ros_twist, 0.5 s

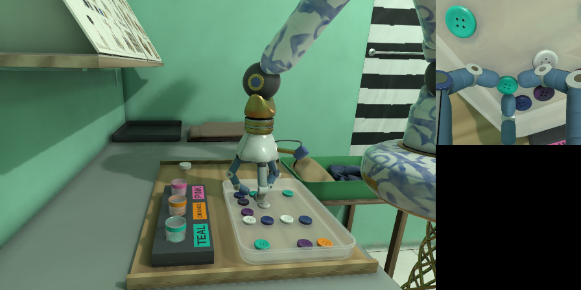R 483 46 812, -1 0 -100, 81 59 -1, 25, tips 0 -20 133, 18 10 132, -18 10 133. Base. Camera 570 592 1092, 0 -96 -28, -100 0 2

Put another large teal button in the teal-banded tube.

twist: {linear: {x: 0.000, y: 0.000, z: 0.000}, angular: {x: 0.00, y: 0.00, z: 0.00}}
gripper: {position: 0.015}
thumb: {thumb_x: 0.000, thumb_y: 0.010, thumb_z: 0.000}
index: {index_x: -0.008, index_y: -0.005, index_z: 0.000}
middle: {middle_x: 0.006, middle_y: -0.005, middle_z: -0.001}
cmd_vel: {linear: {x: 0.000, y: 0.000}, angular: {z: 0.000}}
